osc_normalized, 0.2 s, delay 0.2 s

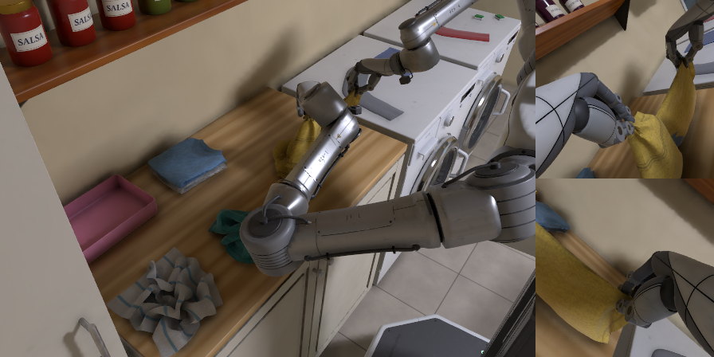R 567 -322 166, 32 2 -95, 94 9 32, 0, tips 19 53 130, 27 62 136, 7 59 134, -11 55 132. L 590 -64 226, 25 -29 -92, -59 71 -38, 0, tips 19 -51 132, 24 -64 137, 6 -60 136, -11 -54 131. Base. Camera 128 864 915, 41 -63 -67, -84 -54 0

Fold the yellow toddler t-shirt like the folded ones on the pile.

[-0.065, 0.009, -0.058, -0.005, 0.052, 0.025, 1.00, 0.000, 0.000, 0.000, 0.000, 0.000, 0.000, 0.000, 0.000, 0.000, 0.000, 0.000, 0.000, -0.060, 0.005, -0.056, 0.035, 0.038, 0.014, 1.00, 0.000, 0.000, 0.000, 0.000, 0.000, 0.000, 0.000, 0.000, 0.000, 0.000, 0.000, 0.000, 0.000, 0.000, 0.000]
